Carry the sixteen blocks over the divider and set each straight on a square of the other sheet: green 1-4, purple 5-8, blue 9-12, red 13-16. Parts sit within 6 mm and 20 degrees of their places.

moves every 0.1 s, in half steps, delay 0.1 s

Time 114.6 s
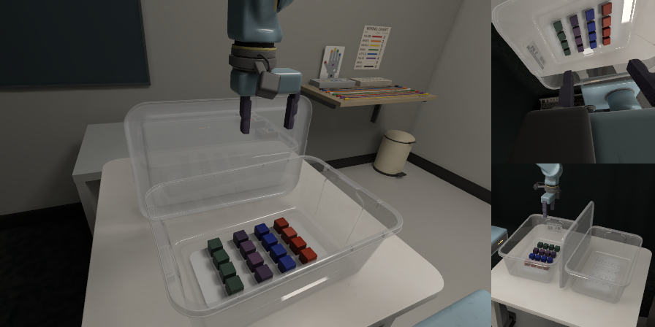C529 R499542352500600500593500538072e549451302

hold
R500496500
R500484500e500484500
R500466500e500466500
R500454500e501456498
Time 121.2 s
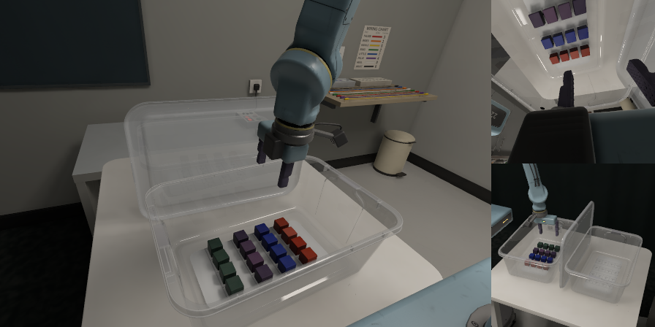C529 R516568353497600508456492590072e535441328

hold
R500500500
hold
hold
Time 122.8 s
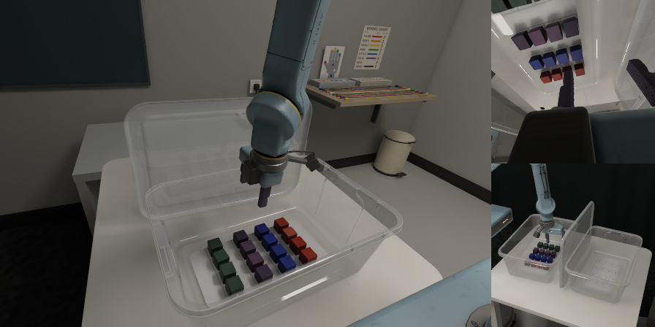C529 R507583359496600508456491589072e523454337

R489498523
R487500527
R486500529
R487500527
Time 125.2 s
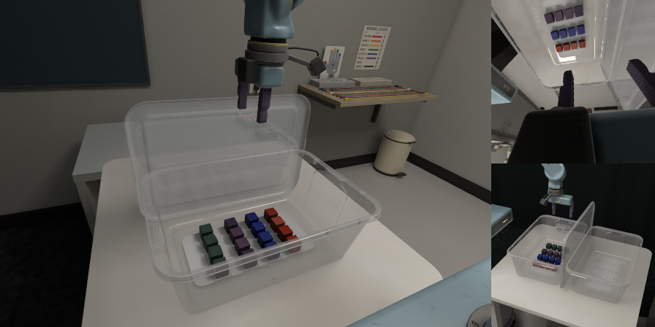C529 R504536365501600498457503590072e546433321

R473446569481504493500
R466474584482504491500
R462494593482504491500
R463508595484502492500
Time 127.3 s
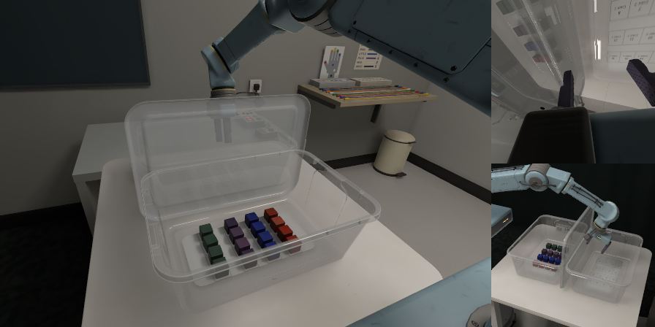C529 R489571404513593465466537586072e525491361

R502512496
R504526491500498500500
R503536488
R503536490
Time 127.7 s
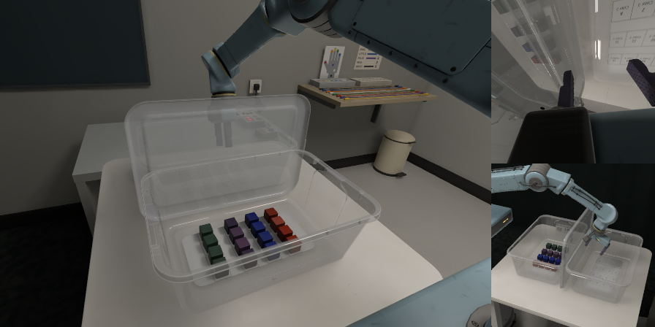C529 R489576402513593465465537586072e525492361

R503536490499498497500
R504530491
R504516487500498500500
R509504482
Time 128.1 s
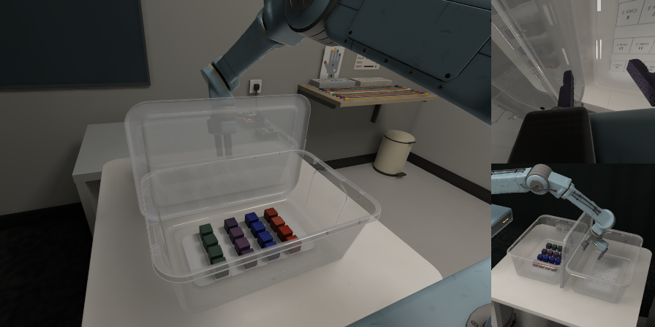C529 R490582400515592465465538585072e525494361

R508500479
R509500478
R509500478
R510500478
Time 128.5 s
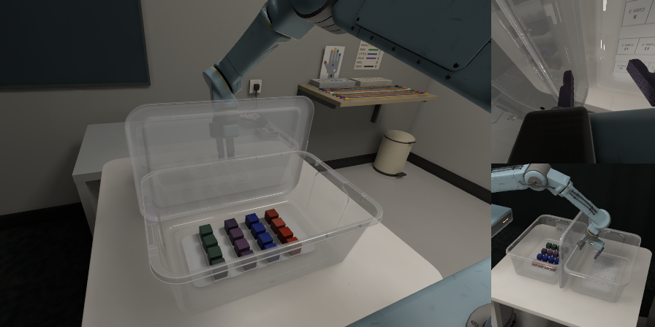C529 R492582395515593465464538586072e526489361

R510500478
R511500477
R510500476
R510500476
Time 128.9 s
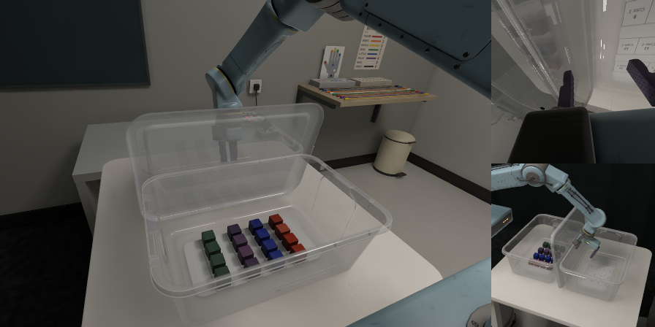C529 R494582391515593465464538586072e528484360

R509498478
R509498478
R508500479
R506500483
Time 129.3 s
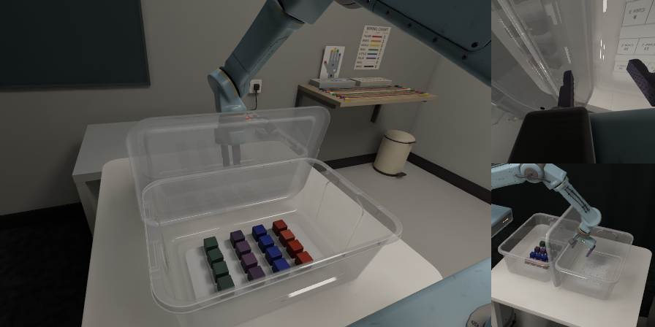C529 R496582386515593465464538586072e529481359

R505500489
R504500491
hold
hold
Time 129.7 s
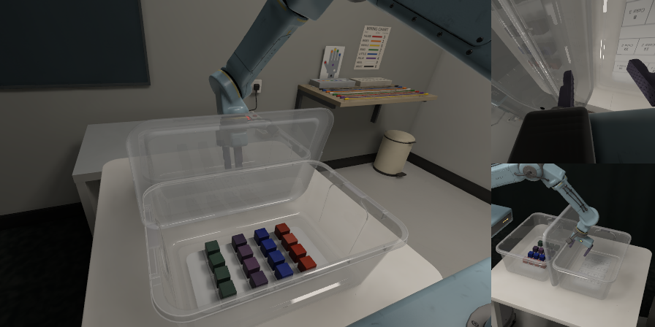C529 R496582384515593465464538585072e530479358

hold
R499490502500500500464
R496476503
R494452504503506499500
R490432502504514500500
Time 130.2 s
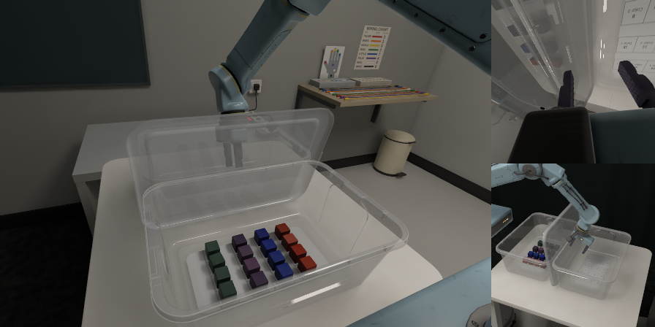C529 R496576385514593466466537586048e530476357

R486412497506524501500
R483396494509532500500
R481396489511536501500
R482398482511538501500
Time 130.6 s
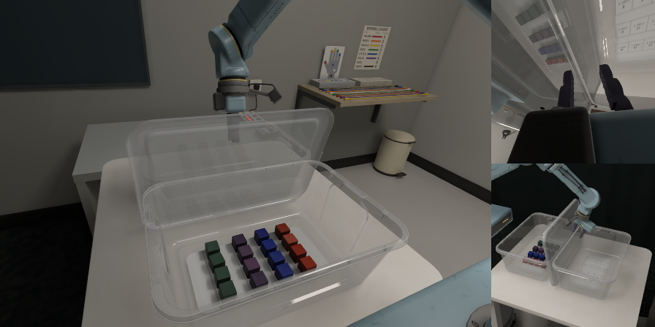C529 R492555383506595470486531594036e533461348

R486404473510536498500
R488412465510536498500
R493426454511536501500
R499438442511536501500
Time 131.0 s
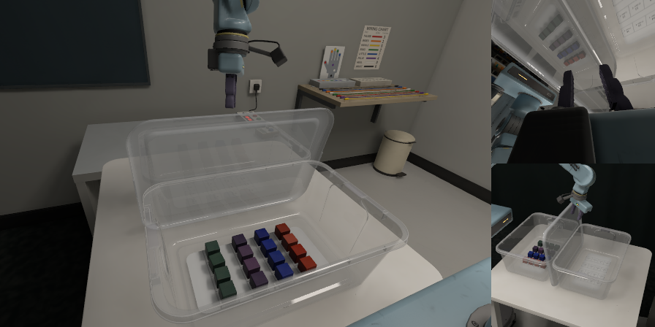C529 R490536376499597477513523596036e536445335

R505452429509536500500
R510468420509536500500
R511486417511536501500
R510498416512536499500
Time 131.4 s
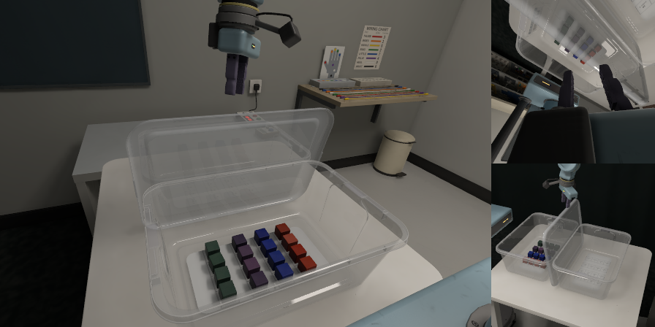C529 R491529359493599486539516591036e540432317

R506516427510534498500
R504538437509536500500
R497564456509536500500
R488584474511534501500
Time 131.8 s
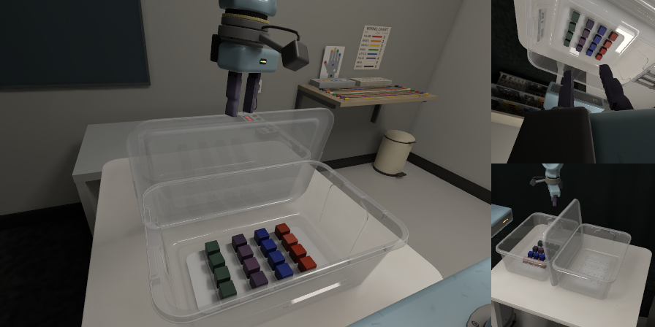C529 R492537346491599496562509578036e539429309

R481604489511534501500
R479608497509534500500
R479610501510532498500
R480610504510530498500
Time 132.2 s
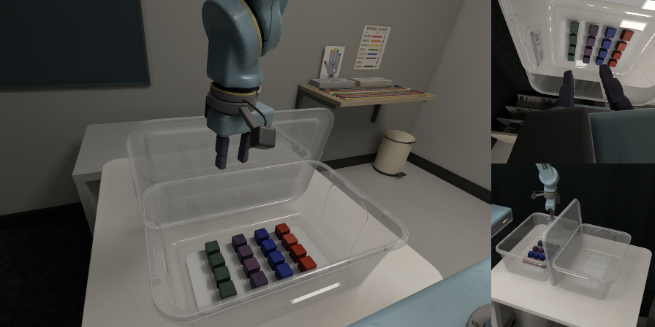C529 R488560344491599505579504561036e522438314

R480610504511530501500
R481610506511530501500
R484606506509528500500
R487596505506524501500
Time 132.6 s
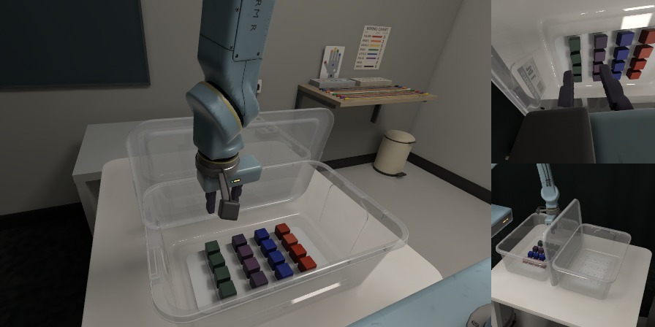C529 R483586345493599514592500540036e503456319

R495578502504514500500
R497558501
R500536500
R500520500
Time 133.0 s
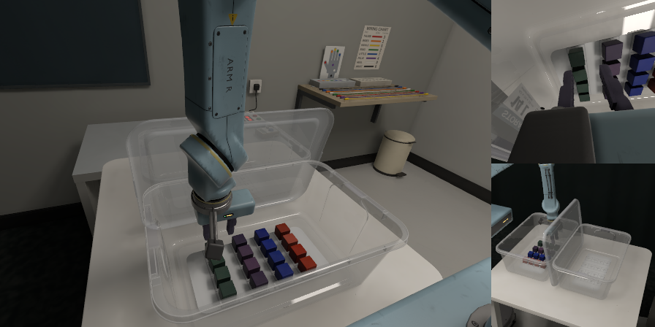C529 R483597346494599516593500537036e495467322

R500508500
hold
hold
hold
hold
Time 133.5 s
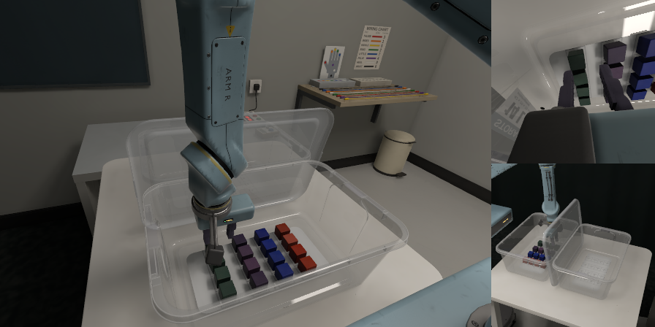C529 R483598346494599516593500537036e495468323

R492512498500502500500
R484526497
R486534497500502500500
R494534499
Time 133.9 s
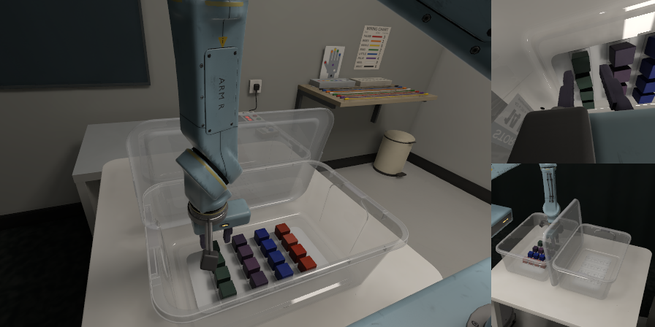C529 R480604345494599516594500535036e492473323

R500528500
R502518501
R502508501
hold
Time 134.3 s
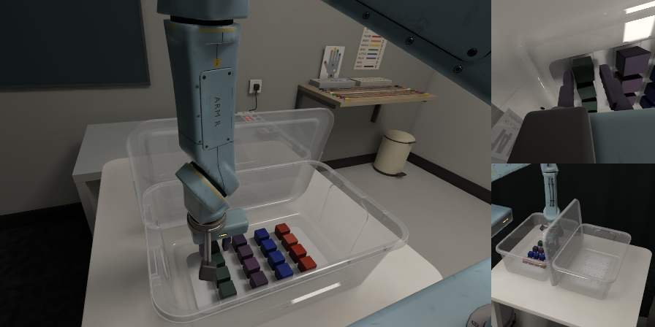C529 R481607345494599516594500535036e491477325

hold
R500500500500500500464
hold
hold
hold
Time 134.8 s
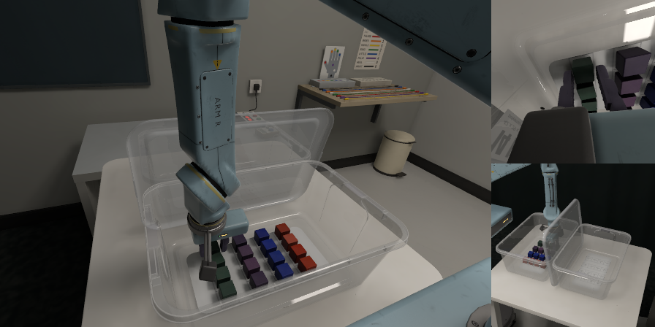C529 R481607345494599516594500535025e491477325

hold
hold
hold
hold
R500488500
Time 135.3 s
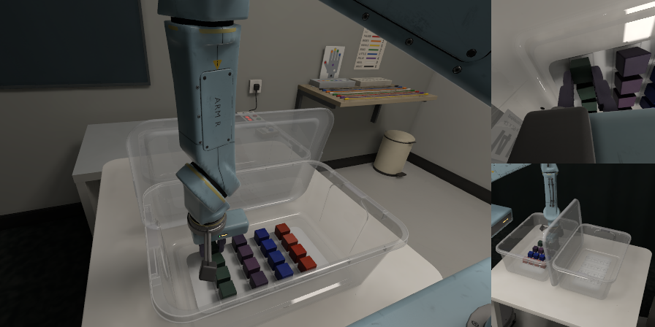C529 R481607345494599516594500535025e491477325

R500476500
R500464500
R501454498
R500430500
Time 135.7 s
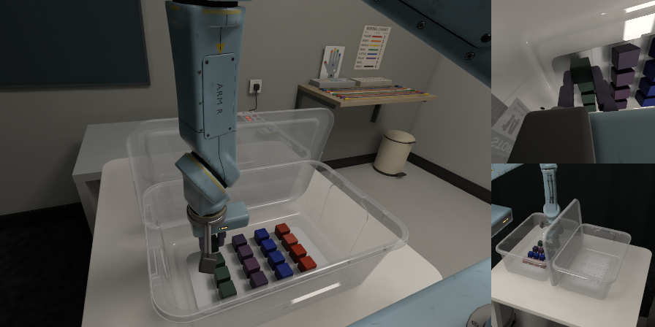C529 R481598345494599516594500535025e493470322

R502412501
R503398499
R501390498
R503388499
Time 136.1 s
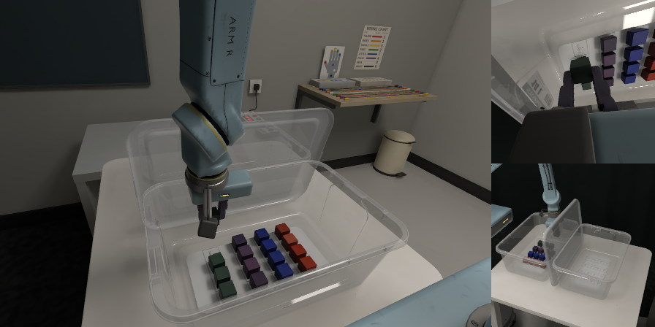C529 R481578345494598516594500535025e502452312

R502388501
R502386501
R501388503
R498388508500498500500
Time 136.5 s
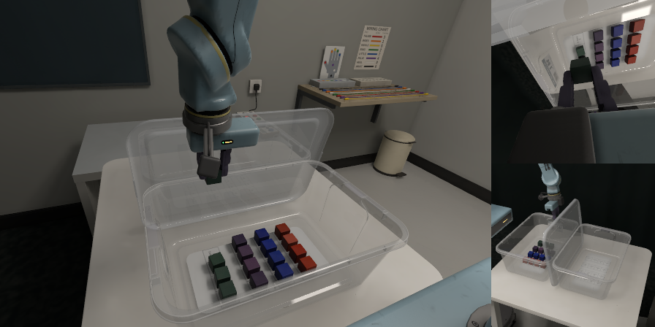C529 R482554345494598516594500535025e514437300

R495390515
R487398531
R482412551
R471442577500498500500
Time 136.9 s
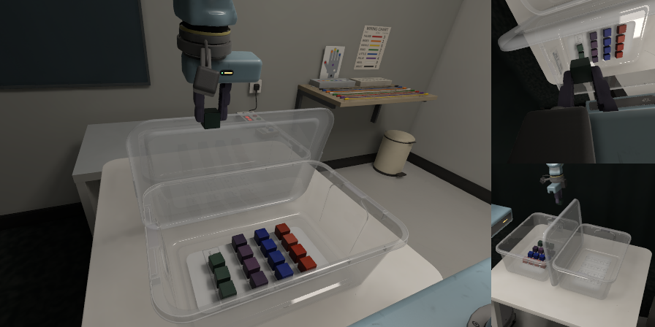C529 R480531352494598516593500536025e524430295

R463474595
R459512602
R462540597
R464556592
